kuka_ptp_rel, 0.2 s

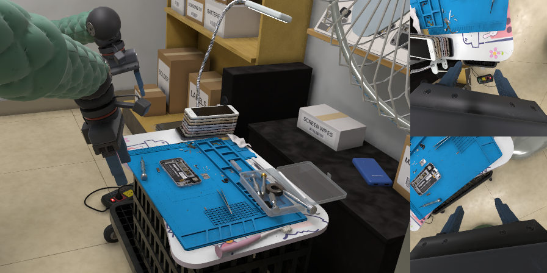R joints 98 47 -120 130 59 -64 96, 610 -151 135, 29 6 -95, -6 -100 -8, 70. L joints 28 52 -38 131 47 -99 147, 611 266 133, 29 0 -96, -96 -4 -29, 71. Torso joints 436. Base. Camera 644 -1005 618, 14 89 -43, 99 -12 6

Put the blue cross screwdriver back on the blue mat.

END
